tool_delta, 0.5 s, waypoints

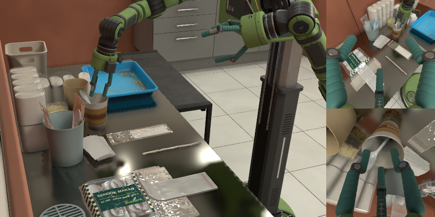R -214 635 1362, -24 97 -4, 97 24 1, 42. L 135 354 1084, -87 37 32, 17 -38 91, 91. Camera 772, 1 46 89, 100 -3 0

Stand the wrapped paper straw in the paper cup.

R568519444526485501524 L478534564507452483491
